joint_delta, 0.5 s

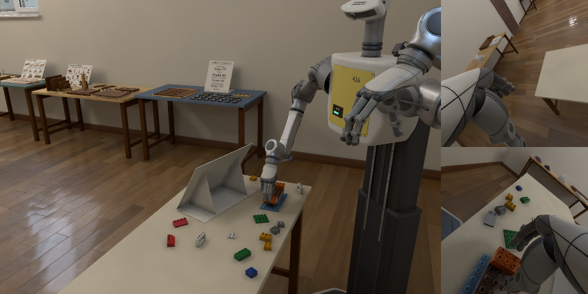R joints -30 66 -39 100 -40 10 65, 219 -389 75, 1 3 -100, 68 73 3, 55, tips 13 15 134, 25 86 136, 7 87 135, -11 44 71. L joints -3 83 48 139 93 -99 44, 402 449 666, 0 0 -100, -100 0 0, 104, tips 9 10 133, 25 -112 135, 6 -113 135, -11 -113 131. Torso joints 903. Base. Camera 940 1059 917, -29 -89 -34, -95 32 -2

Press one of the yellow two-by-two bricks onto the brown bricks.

R380494620564556421541499t500500500i500500500m500500500r500500500 B500500500
